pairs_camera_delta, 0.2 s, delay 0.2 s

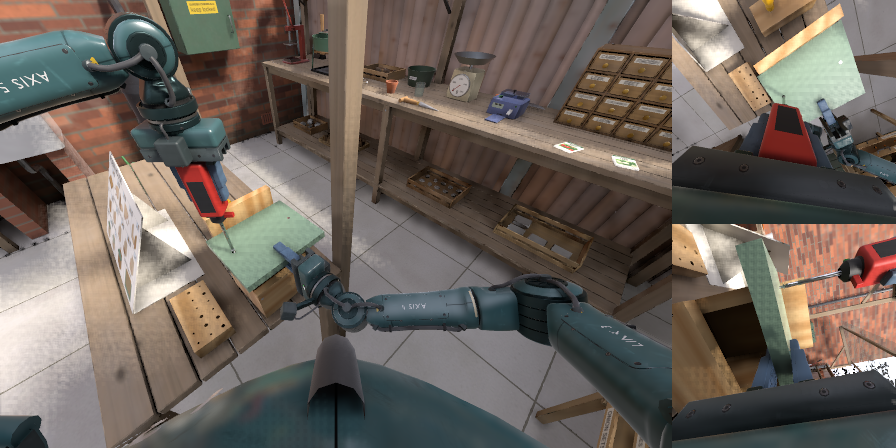R -124 63 544, -73 -47 50, -1 -72 -70, 18. L -225 -55 426, 0 72 69, 100 -2 2, 42. Base. Head 0 44. Camera 632, 0 -72 -69

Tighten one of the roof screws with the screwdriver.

R: position x=-1 y=-1 z=-1 rotation rx=+0.3 ry=+0.7 rz=-1.5 grip=-18 | L: position x=+0 y=+11 z=+11 rotation rx=+0.2 ry=+0.9 rz=+0.3 grip=-10 | base forward=+0 left=+0 turn_left=+0.0
